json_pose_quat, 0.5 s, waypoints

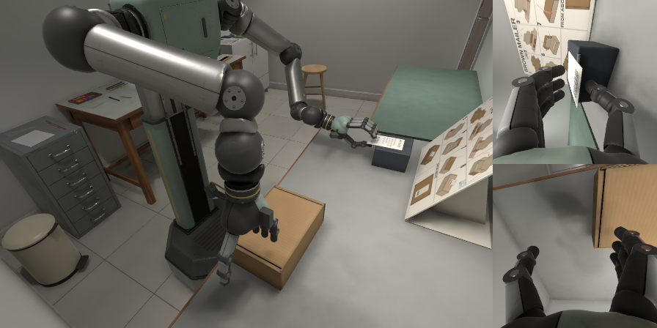R 638 -381 938, 1 -8 -100, -5 100 -8, 118, tips 0 -69 145, 23 67 146, 0 67 146, -23 67 146. L 664 307 861, 97 11 -21, -21 -2 -98, 32, tips 0 25 145, 23 -24 147, 0 -24 146, -23 -24 146. Base. Camera 874 -616 1388, -55 61 -58, 78 62 -9
{"right": {"position": [0.638, -0.381, 0.938], "rotation": [0.005, -0.027, 0.999, -0.041], "gripper": 0.118, "thumb": [0.000, -0.069, 0.145], "index": [0.023, 0.067, 0.146], "middle": [0.000, 0.067, 0.146], "ring": [-0.023, 0.067, 0.146]}, "left": {"position": [0.664, 0.307, 0.861], "rotation": [0.469, -0.580, 0.517, -0.418], "gripper": 0.032, "thumb": [0.000, 0.025, 0.145], "index": [0.023, -0.024, 0.147], "middle": [0.000, -0.024, 0.146], "ring": [-0.023, -0.024, 0.146]}, "base": [0.000, 0.000, 0.000]}

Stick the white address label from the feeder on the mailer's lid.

{"right": {"position": [0.638, -0.382, 0.938], "gripper": 0.119, "index": [0.023, 0.067, 0.147]}, "left": {"gripper": 0.017, "thumb": [0.000, 0.017, 0.145], "index": [0.023, -0.014, 0.147], "middle": [0.000, -0.017, 0.146], "ring": [-0.023, -0.014, 0.146]}}
